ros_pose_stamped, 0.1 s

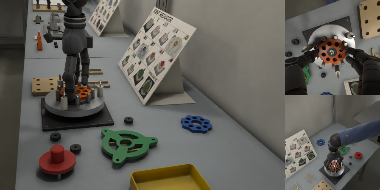R 489 -480 89, 0 0 -100, 61 79 0, 87, tips 0 -55 177, 15 54 178, -15 54 178. Base. Camera 141 -1259 450, 56 72 -41, 81 -58 8
pose: {position: {x: 0.4886, y: -0.4798, z: 0.0889}, orientation: {x: -0.323, y: -0.946, z: 0.000, w: 0.000}}
gripper: {position: 0.0869}
thumb: {thumb_x: 0.0000, thumb_y: -0.0554, thumb_z: 0.1765}
index: {index_x: 0.0152, index_y: 0.0541, index_z: 0.1779}
middle: {middle_x: -0.0152, middle_y: 0.0537, middle_z: 0.1780}
base: {forward: 0.0000, left: 0.0000, turn_left: 0.000}

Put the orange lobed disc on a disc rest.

pose: {position: {x: 0.4887, y: -0.4791, z: 0.0794}, orientation: {x: -0.323, y: -0.946, z: -0.001, w: -0.001}}
gripper: {position: 0.0873}
thumb: {thumb_x: 0.0000, thumb_y: -0.0552, thumb_z: 0.1767}
index: {index_x: 0.0152, index_y: 0.0539, index_z: 0.1776}
middle: {middle_x: -0.0152, middle_y: 0.0539, middle_z: 0.1779}
base: {forward: 0.0000, left: 0.0001, turn_left: 0.000}
